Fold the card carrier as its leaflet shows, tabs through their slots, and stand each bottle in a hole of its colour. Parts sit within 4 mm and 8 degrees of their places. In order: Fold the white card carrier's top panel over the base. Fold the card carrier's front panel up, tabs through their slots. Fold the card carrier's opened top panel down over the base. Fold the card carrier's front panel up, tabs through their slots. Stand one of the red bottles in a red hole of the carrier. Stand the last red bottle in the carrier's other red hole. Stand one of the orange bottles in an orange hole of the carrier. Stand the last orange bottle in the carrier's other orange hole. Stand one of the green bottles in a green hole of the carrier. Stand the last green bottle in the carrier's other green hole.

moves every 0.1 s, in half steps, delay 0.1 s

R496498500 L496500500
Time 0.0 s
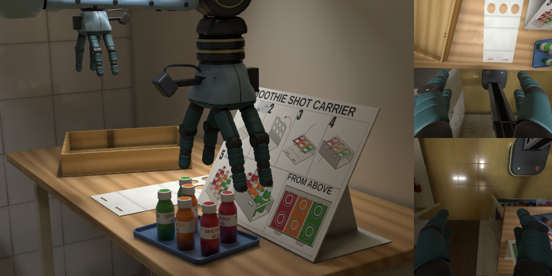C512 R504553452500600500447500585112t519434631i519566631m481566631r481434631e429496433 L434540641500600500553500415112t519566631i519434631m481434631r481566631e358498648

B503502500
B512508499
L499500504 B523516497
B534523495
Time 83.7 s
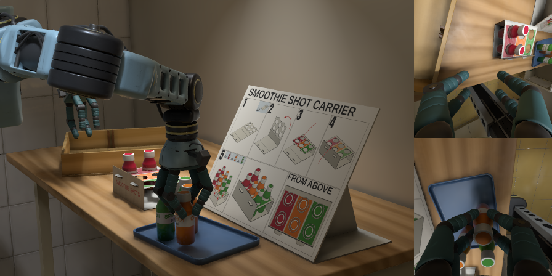C512 R488595546500600500414500450011t519487630i519514631m481514630r481487631e457522478 L420582670524588459545453424047t519531631i519468631m481469632r481531631e331521700

R493374525t499506498i500487495m500489495r500513495
R488390555t499507497i500485494m500487494r500514494
R480424590t499508497i500484493m500486494r500515493
R474458618m500487494
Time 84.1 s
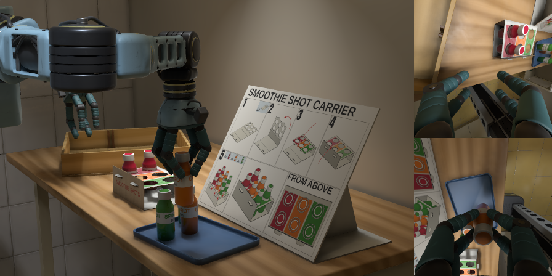C512 R487576550501600500413501450011t519487630i519514631m481514630r481487630e458519479 L420581670524588460545453424047t519531631i519468631m481469632r481531631e331521700

R471482634e589446609
R471494640i500485494r500515494e584450624
R468498641e573456631
R468502641e561464635
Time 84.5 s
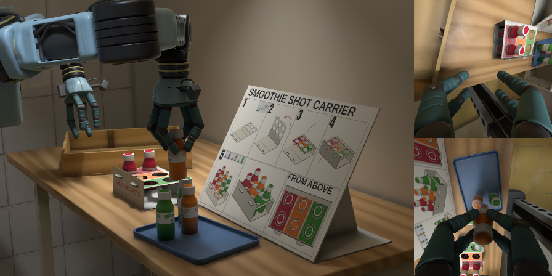C512 R483571570501600499414500450010t519487630i519513631m481514630r481487630e472511495 L420582670524588460545453424047t519531631i519468631m481469632r481531631e331521700

R468500641
R468502641
R468500641
R468500643
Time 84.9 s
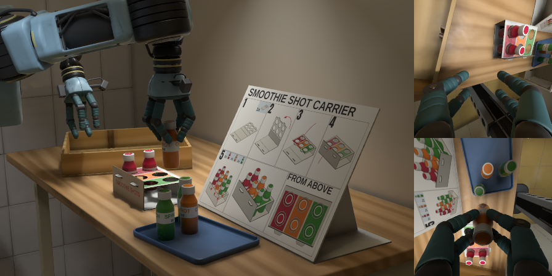C512 R479571593500600499414500450010t519487630i519513631m481514630r481487630e481505518 L420582670524588460545453424047t519531631i519468631m481469632r481531631e331521700

R468500641
R468500641
R469502640e476504638
R474514626504498499500
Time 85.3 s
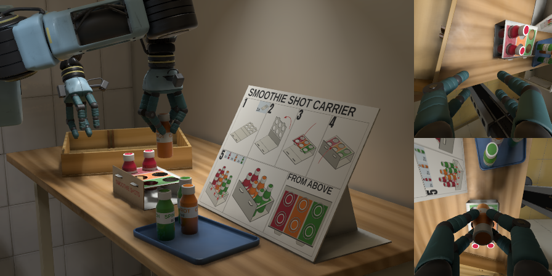C512 R473571620500600499414499450010t519487630i519513631m481514630r481487630e481505548 L420582670524588460545453424047t519531631i519468631m481469632r481531631e331521699

R478536602
R485554569
R492562535503500499500
R498550512
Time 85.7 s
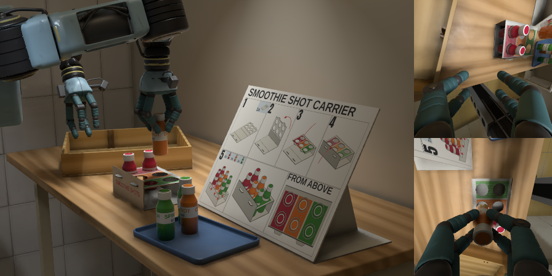C512 R470576636500600499414499449010t519487630i519513631m481514630r481487630e478508560 L419582670524588459545453424047t519531631i519468631m481469632r481531631e331521699

R500532500
hold
Rt500504499i500490496m500492497r500510496
hold
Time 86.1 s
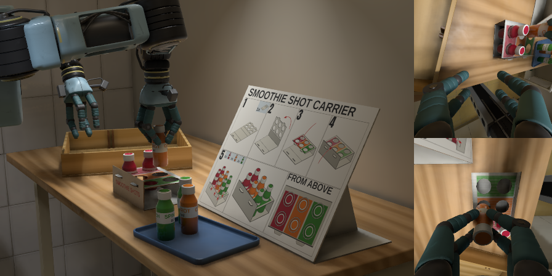C512 R470582637500600500414500449010t519487630i519513631m481514630r481487630e477511563 L420582670524588459545453424047t519531631i519468631m481469632r481531631e331521699

hold
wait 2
R499498496
R500498494
hold
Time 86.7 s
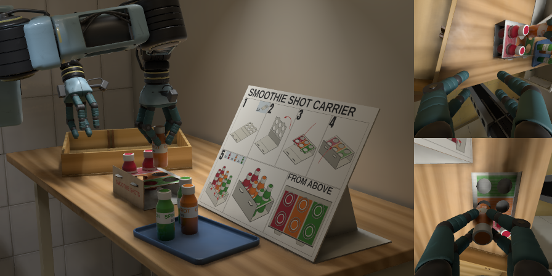C512 R470583637500600500414500449011t519486630i519513631m481514630r481486630e477511562 L420582670524588459545453424047t519531631i519468631m481469632r481531631e331521699

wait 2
R499498497
hold
R499500497
R497510497
R495522496
